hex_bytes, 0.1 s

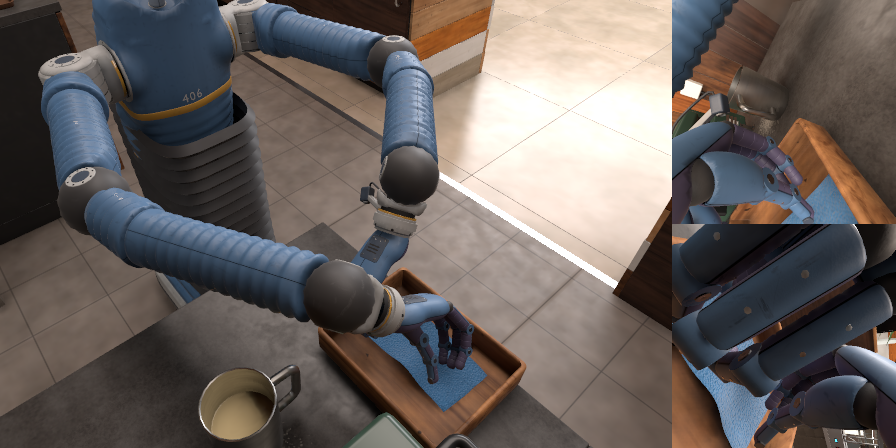R 136 673 374, 38 86 -33, 72 -5 70, 18, tips 15 25 144, 23 58 142, 6 58 142, -11 59 138. L 52 675 461, 17 96 -24, 72 5 70, 18, tips 15 -25 144, 23 -59 142, 6 -59 142, -11 -59 137. Camera 1651, -2 71 71, 100 2 0

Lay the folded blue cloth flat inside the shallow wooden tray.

7FA8077DC800800800D7B8008008008008008008008008008008008007FF8067E3800800800D7C800800800800800800800800800800800800
